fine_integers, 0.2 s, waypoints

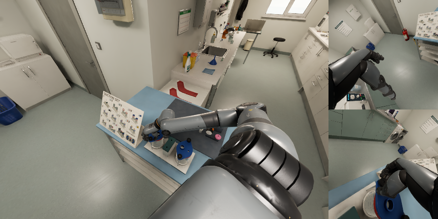R 481 -230 165, 0 -1 -100, 67 74 -1, 32, tips 17 23 124, 26 71 125, 6 71 125, -13 41 66. L 371 481 602, 0 0 -100, -100 0 0, 96, tips 17 13 122, 29 -106 123, 6 -107 125, -18 -107 121. Base. Head -38 45. Camera 114 -51 825, 56 -44 -71, -62 -79 0
48127,-22957,16508,11281,29259,-197,3161,1677,2265,12381,2567,7067,12502,560,7087,12472,-1315,4071,6632,37107,48054,60158,-22208,22208,4,9600,1686,1270,12194,2906,-10602,12347,560,-10694,12458,-1799,-10700,12100,0,0,0,-6647,7851

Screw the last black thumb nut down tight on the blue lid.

48267,-23127,16623,6256,30801,-142,3169,1684,2207,12385,2620,7068,12502,560,7097,12472,-1320,4054,6608,37099,48140,60128,-22217,22215,1,9600,1686,1270,12194,2906,-10602,12347,560,-10694,12458,-1799,-10700,12100,-3,-17,0,-6488,7861
